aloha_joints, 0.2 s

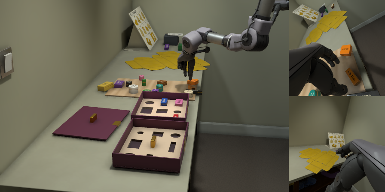R joints -18 10 137 20 -55 21, 431 -227 333, 38 42 -82, 92 -14 36, 96, tips 15 -12 123, 26 105 124, 5 106 125, -16 106 122, -40 102 103. L joints 2 8 88 27 -61 -34, 468 278 85, -4 2 -100, -87 49 4, 58, tips 14 -10 125, 24 -83 125, 5 -83 125, -11 -40 66, -27 -38 59. Torso joints 648. Base. Camera -1012 1609 676, 77 -55 -33, -58 -81 0
[0.037, 0.146, 1.541, 0.476, -1.061, -0.601, 0.60, 0.014, -0.010, 0.125, 0.024, -0.083, 0.125, 0.005, -0.083, 0.125, -0.011, -0.040, 0.066, -0.027, -0.038, 0.059, -0.315, 0.179, 2.390, 0.346, -0.960, 0.363, 1.00, 0.015, -0.012, 0.123, 0.026, 0.105, 0.124, 0.005, 0.106, 0.125, -0.016, 0.106, 0.122, -0.040, 0.102, 0.103, 0.648, 0.000, 0.000, 0.000]

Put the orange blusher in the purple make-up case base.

[0.117, 0.122, 1.467, 0.550, -1.118, -0.787, 0.60, 0.015, -0.010, 0.125, 0.024, -0.083, 0.125, 0.005, -0.083, 0.125, -0.011, -0.040, 0.065, -0.027, -0.038, 0.059, -0.315, 0.180, 2.390, 0.348, -0.960, 0.364, 1.00, 0.015, -0.012, 0.123, 0.026, 0.105, 0.124, 0.005, 0.106, 0.125, -0.016, 0.106, 0.122, -0.040, 0.102, 0.103, 0.648, 0.000, 0.000, 0.000]
